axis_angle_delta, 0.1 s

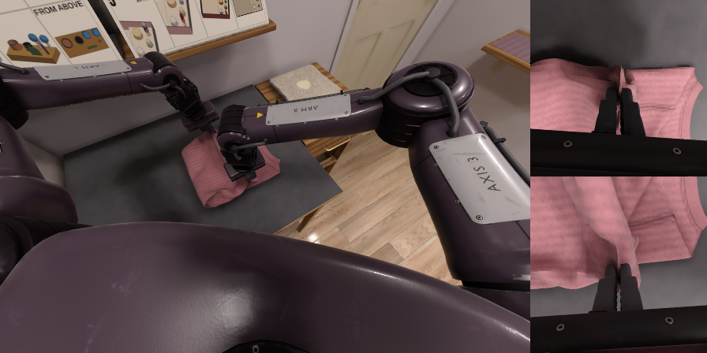R 407 134 101, 23 7 -97, 62 -78 10, 4. L 560 312 111, 28 -6 -96, 54 -82 21, 4. Base. Head 11 62. Camera 120 15 658, 46 9 -88, 20 -98 0

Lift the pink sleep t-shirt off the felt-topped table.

right position: -0.2 0.1 -0.3; rotation: 0.79 0.61 0.01 1.6; gripper: 0.4
left position: -0.3 0.3 -0.4; rotation: 0.84 0.54 -0.01 2.0; gripper: 0.4
base: 0.0 0.0 0.0
